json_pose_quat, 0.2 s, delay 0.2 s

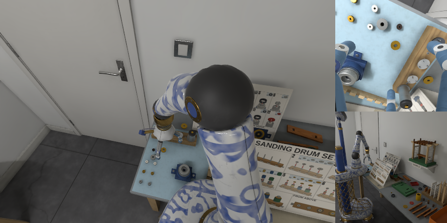R 360 254 105, 1 0 -100, 99 -16 1, 131, tips 0 -74 147, 64 37 147, -63 37 147. Base. Camera 14 167 780, 61 13 -78, 20 -98 0
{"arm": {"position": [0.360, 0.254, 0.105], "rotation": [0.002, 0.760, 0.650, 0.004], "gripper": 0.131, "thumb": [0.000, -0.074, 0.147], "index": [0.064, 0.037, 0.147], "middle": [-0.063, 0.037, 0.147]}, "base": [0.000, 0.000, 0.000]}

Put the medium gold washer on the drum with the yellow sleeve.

{"arm": {"position": [0.373, 0.262, 0.106], "rotation": [0.002, 0.699, 0.715, 0.003], "gripper": 0.102, "thumb": [0.000, -0.062, 0.147], "index": [0.048, 0.028, 0.147], "middle": [-0.047, 0.028, 0.147]}}
